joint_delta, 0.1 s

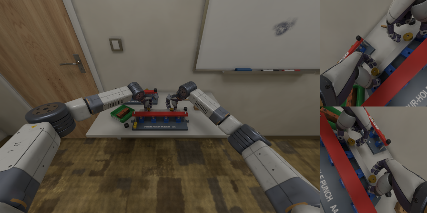R joints 66 18 -55 67 53 -68 7, 714 -75 54, 0 -1 -100, 86 51 -1, 42, tips 15 19 124, 24 75 125, 6 75 125, -10 40 64, -22 39 59. L joints 84 24 -90 71 63 -56 40, 714 84 53, 0 1 -100, -96 26 0, 41, tips 15 -19 124, 24 -75 126, 6 -75 125, -10 -40 66, -21 -40 59. Torso joints 560. Base. Head 0 38. Camera 136 0 529, 79 0 -62, 0 -100 0

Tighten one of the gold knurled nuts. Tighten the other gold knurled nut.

R519486524408656496207479t500511500i500489500m500488500r500500502l500500500 L516462475501416393751482t500493500i500508500m500507500r500500500l500501501 T498 B500500500
